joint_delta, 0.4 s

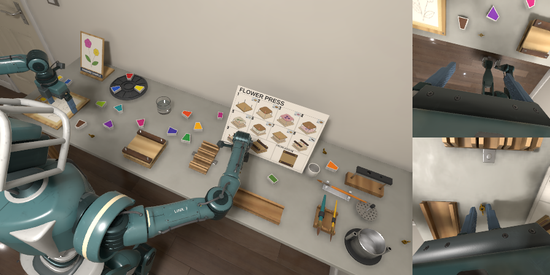R joints 74 48 -76 56 80 -85 -97, 565 -425 47, 1 0 -100, 97 26 1, 22. L joints -22 127 37 114 125 -85 42, 372 284 289, 0 0 -100, 0 -100 0, 110. Torso joints 412. Base. Camera -73 -529 1046, 58 23 -78, 42 -91 4

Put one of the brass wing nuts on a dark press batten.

R483487506448502522475500 B500500500
